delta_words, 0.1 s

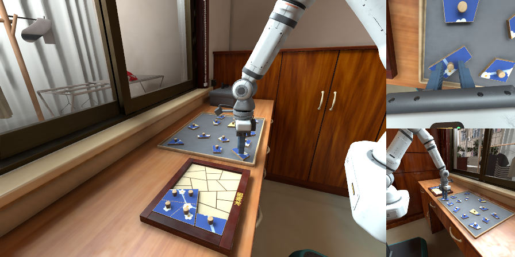R 171 335 618, 1 100 -1, 16 1 99, 26. Camera 369, -1 37 93, 100 3 0

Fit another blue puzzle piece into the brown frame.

R down 6
